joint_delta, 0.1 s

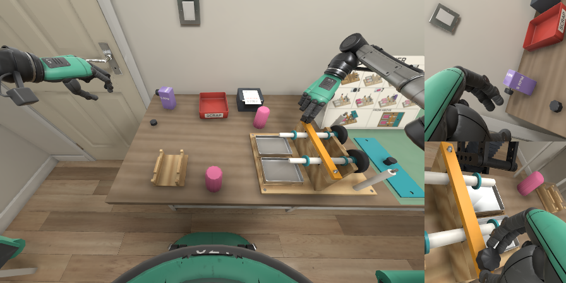R joints 87 42 -76 43 108 -115 -127, 521 -357 140, 1 0 -100, -69 72 0, 30, tips 15 24 124, 23 69 125, 6 69 125, -10 40 66, -21 39 60. L joints 46 91 -36 113 98 -40 -30, 520 350 242, 41 7 -91, -68 69 -25, 32, tips 15 -23 124, 23 -70 125, 6 -70 125, -10 -40 66, -22 -39 59. Torso joints 266. Base. Head 0 46. Camera 124 1 493, 62 0 -78, 0 -100 0

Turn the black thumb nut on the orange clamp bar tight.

R482536524541522548602495t500503500i500499500m500497500r500500500l500500500 L500499500500499499501501t500500500i500500500m500501500r500500500l500500500 B500500500
